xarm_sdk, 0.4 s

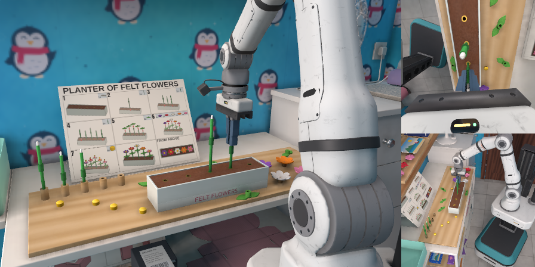R 162 -433 156, 1 0 -100, 42 -91 0, 6. Base. Camera 269 420 454, -2 -95 -31, -100 2 1
arm.set_servo_cartesian([162.4, -433.5, 156.0, 179.9, -0.3, 24.9])
arm.set_gripper_position(45)
base.move(0.0, 0.0, 0.0)

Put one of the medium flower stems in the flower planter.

arm.set_servo_cartesian([162.3, -433.5, 153.8, 179.9, -0.3, 24.9])
arm.set_gripper_position(178)
